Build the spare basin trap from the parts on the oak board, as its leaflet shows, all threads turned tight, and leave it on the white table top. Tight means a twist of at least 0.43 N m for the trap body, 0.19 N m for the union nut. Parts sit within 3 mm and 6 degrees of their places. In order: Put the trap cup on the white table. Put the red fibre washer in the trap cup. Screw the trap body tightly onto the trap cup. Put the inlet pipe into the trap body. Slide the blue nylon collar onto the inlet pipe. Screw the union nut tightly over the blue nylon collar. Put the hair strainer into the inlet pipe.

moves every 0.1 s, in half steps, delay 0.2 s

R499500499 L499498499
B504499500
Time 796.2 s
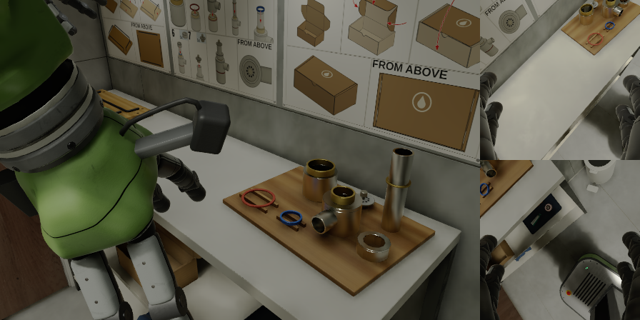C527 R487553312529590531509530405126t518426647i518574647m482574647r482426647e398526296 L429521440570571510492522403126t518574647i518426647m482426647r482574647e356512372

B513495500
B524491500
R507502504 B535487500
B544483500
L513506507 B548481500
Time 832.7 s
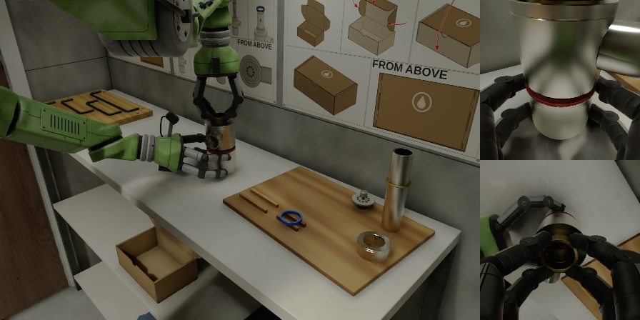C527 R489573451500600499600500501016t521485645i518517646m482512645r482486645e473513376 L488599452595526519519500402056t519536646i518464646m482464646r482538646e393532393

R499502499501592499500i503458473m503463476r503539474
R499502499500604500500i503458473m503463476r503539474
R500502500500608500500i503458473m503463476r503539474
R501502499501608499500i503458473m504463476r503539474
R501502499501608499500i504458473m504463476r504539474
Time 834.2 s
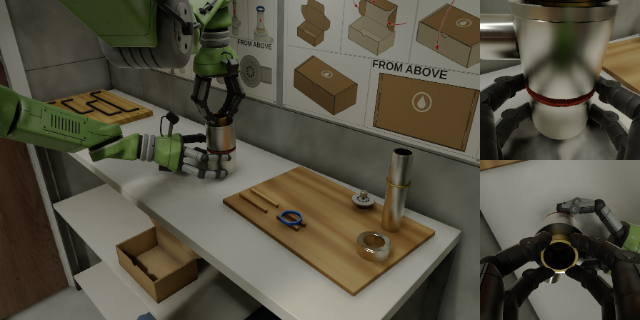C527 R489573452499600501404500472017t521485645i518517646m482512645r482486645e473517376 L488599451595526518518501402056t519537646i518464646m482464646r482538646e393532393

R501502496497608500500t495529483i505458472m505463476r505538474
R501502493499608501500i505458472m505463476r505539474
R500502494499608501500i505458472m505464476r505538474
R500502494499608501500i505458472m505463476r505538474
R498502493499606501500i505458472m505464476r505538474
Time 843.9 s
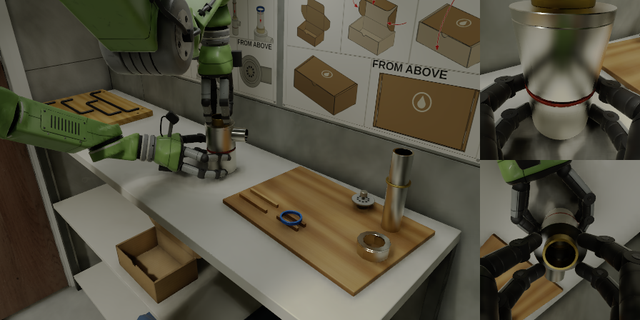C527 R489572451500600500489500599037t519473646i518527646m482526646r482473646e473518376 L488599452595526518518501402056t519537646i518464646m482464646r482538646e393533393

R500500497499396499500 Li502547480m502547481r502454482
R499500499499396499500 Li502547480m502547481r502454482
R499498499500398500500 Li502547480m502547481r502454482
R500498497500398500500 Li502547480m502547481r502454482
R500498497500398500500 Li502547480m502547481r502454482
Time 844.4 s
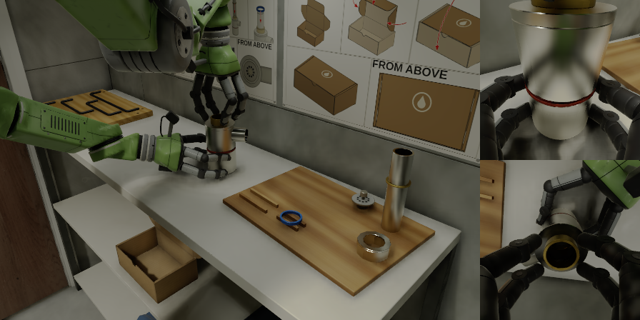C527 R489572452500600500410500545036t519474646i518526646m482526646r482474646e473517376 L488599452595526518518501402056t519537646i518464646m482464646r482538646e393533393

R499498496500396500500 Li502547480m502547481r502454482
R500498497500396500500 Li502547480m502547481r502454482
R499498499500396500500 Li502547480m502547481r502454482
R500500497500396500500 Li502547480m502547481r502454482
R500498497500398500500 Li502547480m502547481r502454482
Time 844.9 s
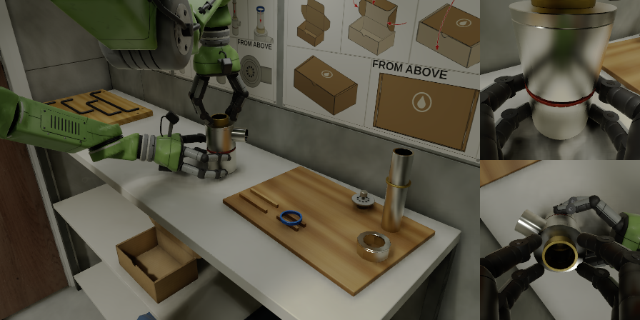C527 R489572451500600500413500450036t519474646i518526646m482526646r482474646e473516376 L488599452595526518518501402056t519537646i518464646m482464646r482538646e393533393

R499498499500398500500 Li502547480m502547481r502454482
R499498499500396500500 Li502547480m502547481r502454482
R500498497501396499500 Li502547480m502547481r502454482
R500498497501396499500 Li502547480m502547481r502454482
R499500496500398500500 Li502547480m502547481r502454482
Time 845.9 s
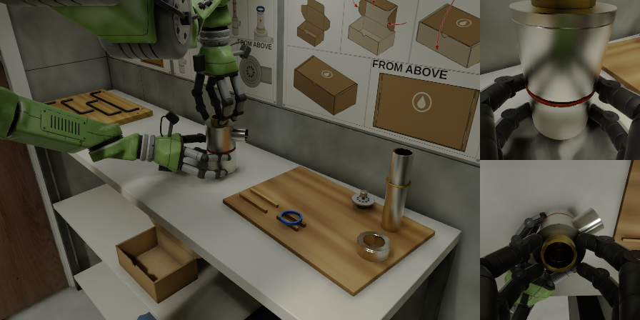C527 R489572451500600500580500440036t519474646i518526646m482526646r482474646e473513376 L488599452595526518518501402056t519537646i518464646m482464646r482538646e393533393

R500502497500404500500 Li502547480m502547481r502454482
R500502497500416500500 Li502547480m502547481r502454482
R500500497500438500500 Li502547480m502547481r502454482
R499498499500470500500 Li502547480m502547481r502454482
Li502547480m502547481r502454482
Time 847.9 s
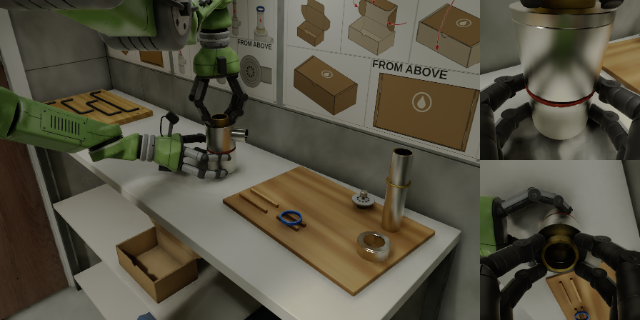C527 R489573451500600500595500531027t519478646i518521646m482523646r482478646e473511376 L488599452595526518518501402056t519537646i518464646m482464646r482538646e393533393

R500500497500504500500t500504500i500495500m500496500r500504500 Li502547480m502547481r502454482
R500500497500528500500t500499500i500501500m500496500r500505500 Li502547480m502547481r502454482
R500500497500556500500m500496500r500499500 Li502547480m502547481r502454482
R500500497500582500500t500510497i500484494m500486495r500514495 Li502547480m502547481r502454482
R500498497500596500500t500521491i500469485m500473487r500527486 Li502547480m502547481r502454482
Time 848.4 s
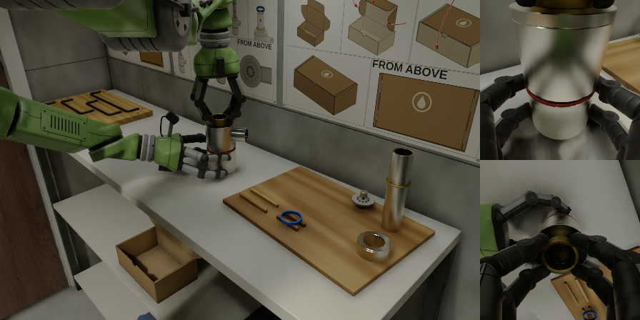C527 R489573451500600500599500510024t519480646i518520647m482519647r482482647e473512376 L488599452595526518518501402056t519537646i518464646m482464646r482538646e393533393

R499498499500602500500t500526488i500464481m500469483r500533482 Li502547480m502547481r502454482
R499498499500604500500 Li502547480m502547481r502454482
R500496497500602500500t498525487i500462478m500469482r500535480 Li502547480m502547481r502454482
R501496499500604500500t498528485i500459474m500466479r500538476 Li502547480m502547481r502454482
R501496499500604500500t498529484i500457472m500464477r500540474 Li502547480m502547481r502454482
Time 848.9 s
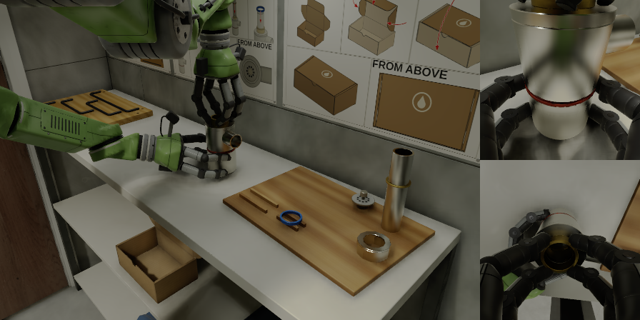C527 R489574451500600500566500425017t520484645i518517646m482514645r482485645e473514375 L488599452595526518518501402056t519537646i518464646m482464646r482538646e393533393

R501496499500602500500 Li502547480m502547481r502454482
R500496497500602500500i500458473r500539475 Li502547480m502547481r502454482
R500496497499604499500 Li502547480m502547481r502454482
R500496497499604499500 Li502547480m502547481r502454482
R500496497500604500500 Li502547480m502547481r502454482
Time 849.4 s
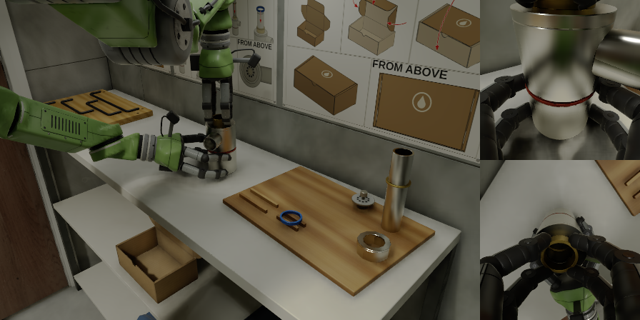C527 R489574451500600500474500403017t520484645i518517646m482514645r482485645e473515376 L488599451595526518518501402056t519537646i518464646m482464646r482538646e393533393

R500496497500604500500 Li502547480m502547481r502454482
R500496497500604500500 Li502547480m502547481r502454482
R500496497500602500500 Li502547480m502547481r502454482
R500496497499602501500 Li502547480m502547481r502454482
R500496497499604501500 Li502547480m502547481r502454482
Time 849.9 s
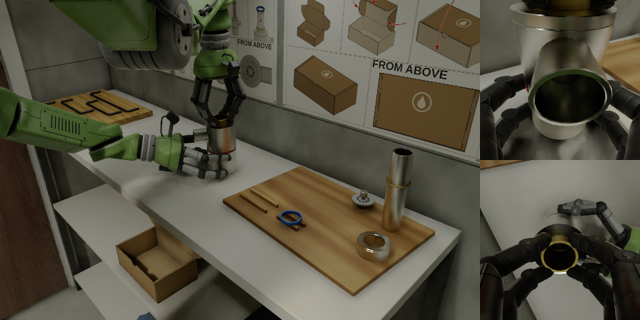C527 R489574452500600501405500468017t520484645i518517646m482514645r482485645e473517375 L488599451595526518518501402056t519537646i518464646m482464646r482538646e393533393

R500496497499604501500 Li502547480m502547481r502454482
R499496496500602500500 Li502547480m502547481r502454482
R499496496500602500500 Li502547480m502547481r502454482
R499496496499602501500 Li502547480m502547481r502454482
R500496497499604501500 Li502547480m502547481r502454482
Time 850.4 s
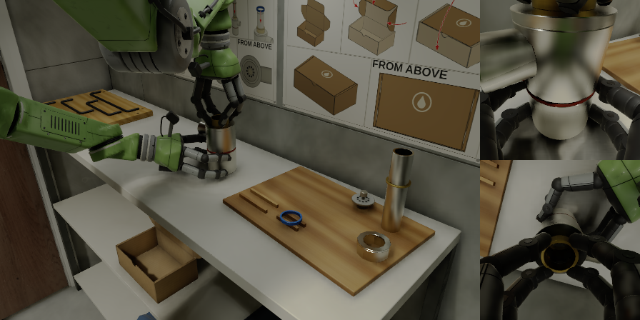C527 R489574452500600501421500562017t520484645i518517646m482514645r482485645e473518376 L488598451595526518518501402056t519537646i518464646m482464646r482538646e393533393

R500496497499604501500 Li502547480m502547481r502454482
R497496497500602500500 Li502547480m502547481r502454482
R497496497500602500500 Li502547480m502547481r502454482
R497496497501602501500 Li502547480m502547481r502454482
R500496497501592501500i501457473m501464478r501539475 Li502547480m502547481r502454482
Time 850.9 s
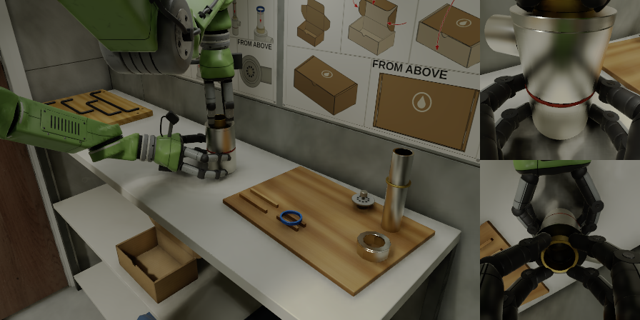C527 R489574451501600500508500600017t520484645i518517646m482514645r482485645e473518376 L488598451595526518518501402056t519537646i518464646m482464646r482538646e393533393

R500496497500576500500t498523488i501464480m501470483r501533481 Li502547480m502547481r502454482
R499496499500546500500t499509496i500485494m500488495r500514494 Li502547480m502547481r502454482
R499494499501518501500t500499500i500500501m500501500r500499500 Li502547480m502547481r502454482
Rt500499500i500501500 Li502547480m502547481r502454482
R500492497500494500500t500499500i500501500m500501500r500499500 Li502547480m502547481r502454482
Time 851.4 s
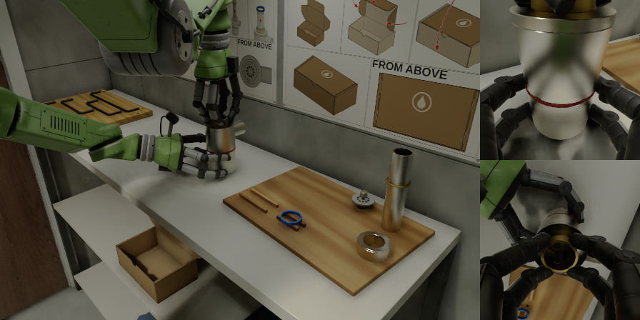C527 R489574451500600500560500580019t520483646i518518646m482515645r482484645e473519376 L488598451595526518518501402056t519537646i518464646m482464646r482538646e393533393

R500494497500468500500t500499499i500501499m500501499r500499499 Li502547480m502547481r502454482
R499494499500440500500t500496500i500504499m500505500r500495500 Li502547480m502547481r502454482
R499496499500416500500t499493500i500506499m500509500r500492500 Li502547480m502547481r502454482
R499498499500400500500t498492501i500506500m500510501r500493501 Li502547480m502547481r502454482
R500500497500392500500t498496501i500504500m500506501 Li502547480m502547481r502454482
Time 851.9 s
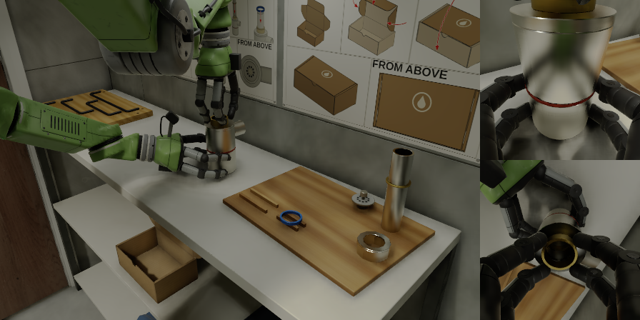C527 R489573452500600500523500597029t520478646i518523646m482521645r482478646e473518376 L488599451595526518519501402056t519537646i518464646m482464646r482538646e393533393

R499500496500392500500i500501501m500502501 Li502547480m502547481r502454482
R500498497500392500500 Li502547480m502547481r502454482
R500500497499392499500 Li502547480m502547481r502454482
R500500497499394499500 Li502547480m502547481r502454482
R500498497500394500500 Li502547480m502547481r502454482
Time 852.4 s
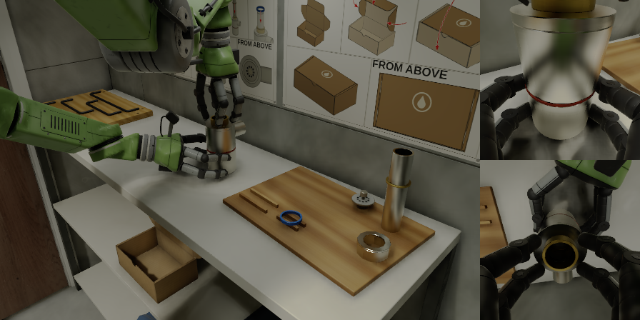C527 R489573451500600500428500570037t518474647i518526647m482526646r482474646e473517376 L488599451595526518519501402056t519537646i518464646m482464646r482538646e393533393

R499498499500392500500 Li502547480m502547481r502454482
R499498499500392500500 Li502547480m502547481r502454482
R499498499500392500500 Li502547480m502547481r502454482
R500498497500392500500 Li502547480m502547481r502454482
R499500496500394500500 Li502547480m502547481r502454482
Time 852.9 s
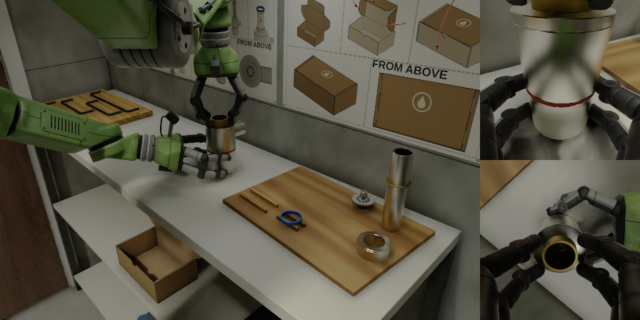C527 R489573452500600500403500475037t518474647i518526647m482526646r482474646e473516376 L488599451595526518519501402056t519537646i518464646m482464646r482538646e393533393

R500498497501394501500 Li502547480m502547481r502454482
R499498499500392500500 Li502547479m502547481r502454481
R500498497501392499500 Li502547480m502547481r502454482
R500500497500392500500 Li502547480m502547481r502454482
R500500497500392500500 Li502547480m502547481r502454482
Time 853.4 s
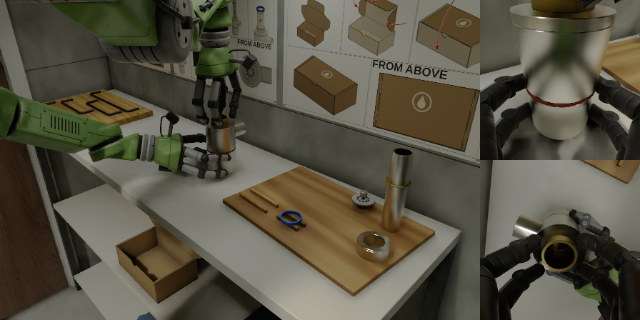C527 R489573451500600500472500404037t518474647i518526647m482526646r482474646e473515376 L488599452595526518518501402056t519537646i518464646m482464646r482538646e393533393

R499500499500394500500 Li502547480m502547481r503454482
R499502499500394500500 Li502547480m502547481r503454482
R499500499501404501500 Li502547480m502547481r503454482
R500500497501420501500 Li502547480m503547481r503454482
R500500497500454500500 Li502547479m503547481r503454481
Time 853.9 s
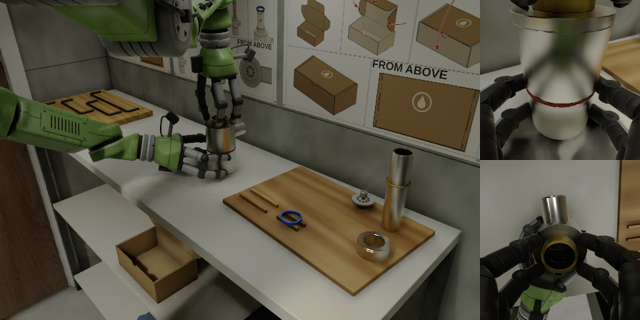C527 R489574451500600500565500424037t518474647i518526647m482526646r482474646e473513376 L488599452595526518519501402056t519537646i518464646m482464646r482538646e393533393

R500500497500484500500 Li502547480m503547481r503454482
Li502547480m503547481r503454482
Li502547480m503547481r503454482
Rt500502500i500497500m500498500r500502500 Li502547479m503547481r503454482
Rt500505500i500494500m500495500r500505500 Li503547479m503547481r503454482
R499500499501502499500 Li503547480m503547481r503454482
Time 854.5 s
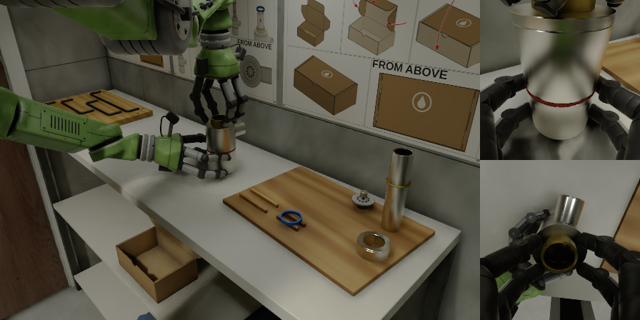C527 R489574451500600500579500439036t518474647i518526647m482526646r482474646e473512376 L488599452595526518519501402056t519537646i518464646m482464646r482538646e393533393

Rt500505500i500494499m500495500r500504500 Li503547480m503547481r503454482
R499500499t500505500i500494500m500495500r500504500 Li503547480m503547481r503454482
R499500499500498500500t500505500i500494500m500495500r500504500 Li503547479m503547481r503454482
R499500499500502500500t501500500i500499500m500495500r500504500 Li503547479m503547481r503454482
R500502497500528500500t500501500i500498500m500499500r500501500 Li503547479m503547481r503454482
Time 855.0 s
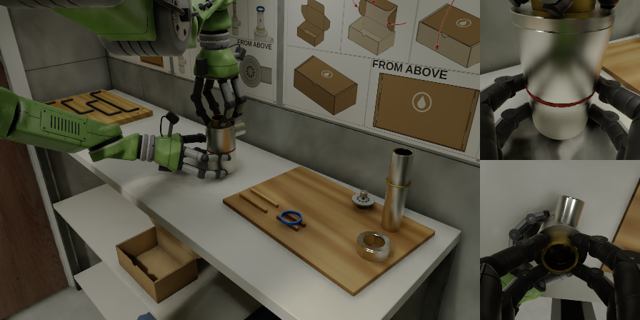C527 R489574452500600500579500439023t518481647i518519647m482519647r482480647e473512376 L488599452595526518519501402056t519537646i518464646m482464646r482538646e393533393

R500504497500560500500t500512495i500482493m500484494r500515494 Li503547480m503547481r503454482
R500504497501584501500t500524489i500467483m500468483r500531484 Li503547480m503547481r503454482
R499506499501600501500t500532482i500457472m500457472r500543473 Li503547479m503547481r503454482
R499504499500608500500m500459474r500541474 Li503547479m503547481r503454482
R499506499500608500500t499529484i500459474m500460475 Li503547479m503547481r503454482
